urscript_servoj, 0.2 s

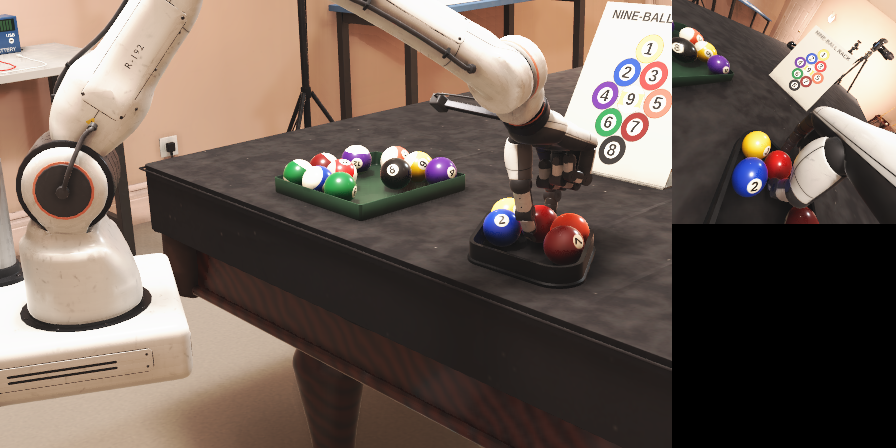R joints 8 29 94 43 45 -98, 734 43 46, 8 8 -99, 76 64 11, 33, tips 21 30 177, 21 104 178, 9 64 89, -15 61 79, -31 60 72. Torso joints 405. Camera 96 -1301 534, 22 92 -32, 97 -25 -5
servoj([0.1366, 0.5080, 1.6475, 0.7588, 0.7821, -1.7188])
rq_move(194)
set_thumb([0.021, 0.030, 0.177])
set_index([0.021, 0.104, 0.178])
set_middle([0.009, 0.064, 0.089])
set_ring([-0.015, 0.061, 0.079])
set_little([-0.031, 0.060, 0.072])
set_torso([0.405])

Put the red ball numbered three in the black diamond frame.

servoj([0.1351, 0.4964, 1.6372, 0.7278, 0.7967, -1.6904])
rq_move(189)
set_thumb([0.021, 0.028, 0.177])
set_index([0.021, 0.106, 0.178])
set_middle([0.009, 0.064, 0.088])
set_ring([-0.014, 0.060, 0.079])
